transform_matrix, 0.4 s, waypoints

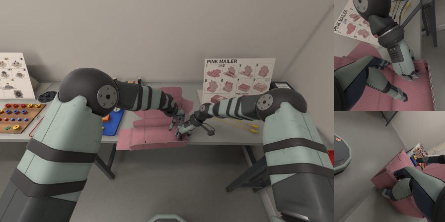R 518 -91 828, 0 -3 -100, -13 99 -3, 16, tips 13 28 103, 18 57 105, 4 57 105, -11 55 102. L 549 -50 905, -11 9 -99, -74 66 14, 81, tips 12 11 103, 18 -88 105, 3 -90 105, -11 -90 102. Base. Head 0 47. Camera 135 -1 1446, 68 0 -73, 0 -100 0
right matrix: -0.991 -0.134 0.005 0.518 -0.134 0.990 -0.032 -0.091 0.000 -0.032 -0.999 0.828; gripper: 0.016; thumb: 0.013 0.028 0.103; index: 0.018 0.057 0.105; middle: 0.004 0.057 0.105; ring: -0.011 0.055 0.102
left matrix: -0.663 -0.741 -0.108 0.549 -0.749 0.656 0.094 -0.050 0.001 0.143 -0.990 0.905; gripper: 0.081; thumb: 0.012 0.011 0.103; index: 0.018 -0.088 0.105; middle: 0.003 -0.090 0.105; ring: -0.011 -0.090 0.102
base: 0.000 0.000 0.000
head: -0.001 0.821

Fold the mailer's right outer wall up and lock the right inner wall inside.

right matrix: -0.991 -0.135 0.002 0.518 -0.135 0.991 0.002 -0.096 -0.003 0.002 -1.000 0.825; gripper: 0.000; thumb: 0.015 0.047 0.097; index: 0.017 0.042 0.101; middle: 0.004 0.048 0.103; ring: -0.011 0.051 0.101
left matrix: -0.663 -0.741 -0.109 0.549 -0.749 0.656 0.095 -0.050 0.001 0.144 -0.990 0.905; index: 0.018 -0.090 0.105
base: 0.000 0.000 -0.001
